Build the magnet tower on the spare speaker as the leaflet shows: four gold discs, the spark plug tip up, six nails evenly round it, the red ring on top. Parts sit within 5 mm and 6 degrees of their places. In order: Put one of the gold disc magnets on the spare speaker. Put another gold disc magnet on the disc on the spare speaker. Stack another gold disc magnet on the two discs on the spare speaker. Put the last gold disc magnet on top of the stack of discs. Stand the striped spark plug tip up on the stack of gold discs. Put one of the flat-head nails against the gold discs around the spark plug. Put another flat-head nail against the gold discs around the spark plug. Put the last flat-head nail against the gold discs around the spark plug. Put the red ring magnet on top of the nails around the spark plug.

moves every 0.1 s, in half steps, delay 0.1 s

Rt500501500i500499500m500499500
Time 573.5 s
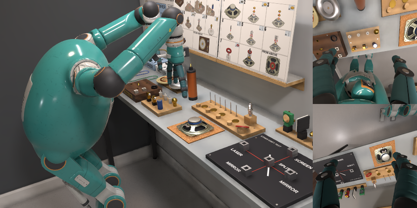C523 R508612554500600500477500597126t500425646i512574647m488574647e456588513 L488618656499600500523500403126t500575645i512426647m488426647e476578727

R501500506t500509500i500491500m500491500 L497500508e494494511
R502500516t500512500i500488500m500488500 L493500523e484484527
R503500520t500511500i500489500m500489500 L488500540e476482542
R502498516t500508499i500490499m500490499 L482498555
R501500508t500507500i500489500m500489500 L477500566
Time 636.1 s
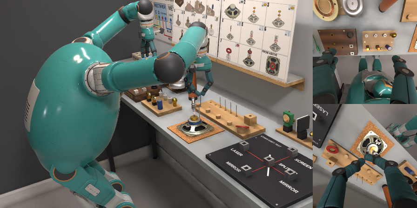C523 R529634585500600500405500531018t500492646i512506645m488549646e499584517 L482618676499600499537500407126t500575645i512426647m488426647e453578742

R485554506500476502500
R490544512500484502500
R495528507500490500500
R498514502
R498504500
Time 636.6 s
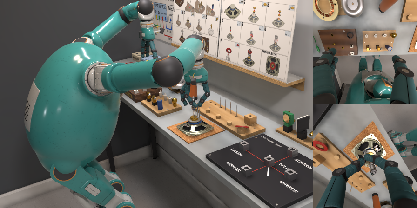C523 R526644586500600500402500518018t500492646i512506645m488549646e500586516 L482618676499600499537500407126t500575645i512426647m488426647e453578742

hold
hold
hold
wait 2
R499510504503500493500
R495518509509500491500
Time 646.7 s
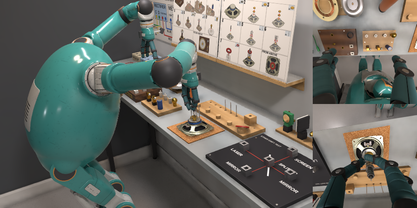C523 R521647587503600499463502593018t500492645i512506645m488549646e499587516 L482618676499600499537500407126t500575645i512426647m488426647e453578742

R503506504
hold
hold
hold
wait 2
Rt500498500i500501500
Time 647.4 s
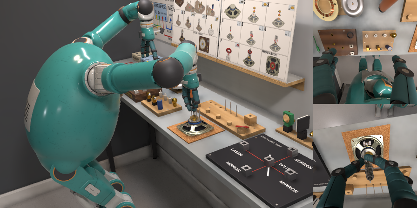C523 R521648588503600499464502593018t500492645i512506645m488549646e500587516 L482618676499600499537500407126t500575645i512426647m488426647e453578742

hold
hold
Rt500498501i500501500
Ri500502501
Ri500502501
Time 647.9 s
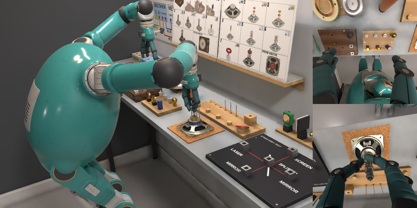C523 R521648588503600499464502593021t500490645i512508645m488549646e500587516 L482618676499600499537500407126t500575645i512426647m488426647e453578742

Ri500502501
Ri500502501
Ri500502501
hold
Ri500502500
hold
R500498498i500502500
R497490496
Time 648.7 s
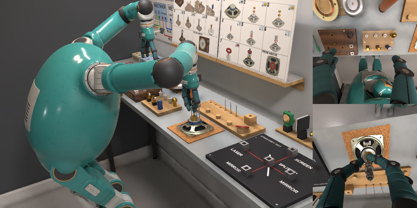C523 R521648588503600499464502593024t500489646i512512646m488549646e500587516 L482618676499600499537500407126t500575645i512426647m488426647e453578742

R497478494
R498466488
R506458483
R535458479498498500500
R566466480498496500500
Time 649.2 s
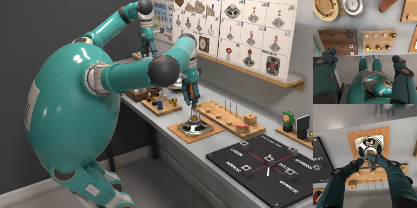C523 R524639584503600499463502593024t500489646i512512646m488549646e497585515 L481618676500600499537500407126t500575645i512426647m488426647e453578742

R576486511500496502500e535502531
R573506546500496502500
R567518569500496500500
R556528579500496500500
R552530581500496500500
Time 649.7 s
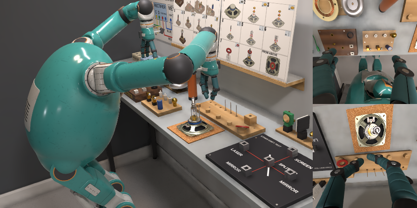C523 R543640596501600499459501591024t500489646i512512646m488549646e511589529 L482618676499600499537500407126t500575645i512426647m488426647e453578742

R550530582500496500500
R550530582502496500500
R550530580502496500500e538520581
R547532572500496498500e529518575
R539534561500496498500e522518566
